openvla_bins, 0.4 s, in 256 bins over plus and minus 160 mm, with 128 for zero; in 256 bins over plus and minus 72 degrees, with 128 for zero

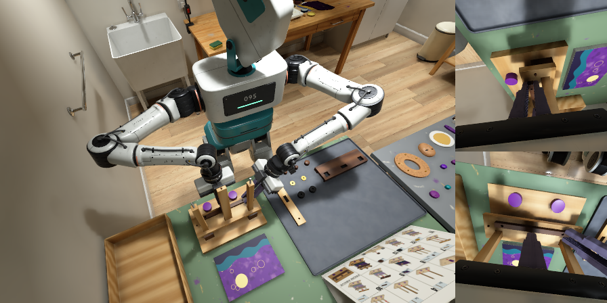R -18 208 814, 18 75 64, 91 -37 17, 0. L 75 187 858, -49 69 53, 40 72 -57, 13. Base. Camera 906, -8 -58 -81

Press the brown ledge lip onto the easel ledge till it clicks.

133 142 144 128 128 128 0 128 128 128 128 128 128 14 128 128 128
